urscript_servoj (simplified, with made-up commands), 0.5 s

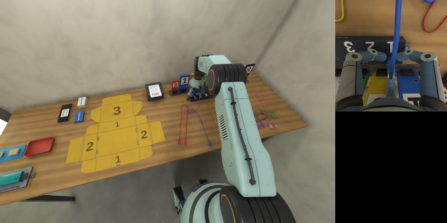R joints 13 60 53 3 60 -75, 626 -151 819, -2 2 -100, 49 87 0, 24, tips 0 -20 133, 17 10 132, -17 10 132. Torso joints 270. Base. Camera 44 192 1509, 56 -14 -82, -24 -97 0
servoj([0.2310, 1.0503, 0.9324, 0.0502, 1.0407, -1.3095])
rq_move(213)
set_thumb([0.000, -0.020, 0.133])
set_index([0.017, 0.010, 0.132])
set_middle([-0.017, 0.010, 0.132])
set_torso([0.270])
set_base([0.000, 0.000, 0.0000])

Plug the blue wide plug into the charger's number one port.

servoj([0.2263, 1.0217, 0.9632, 0.0345, 1.0222, -1.2966])
rq_move(233)
set_thumb([0.000, -0.013, 0.133])
set_index([0.012, 0.007, 0.133])
set_middle([-0.012, 0.007, 0.132])
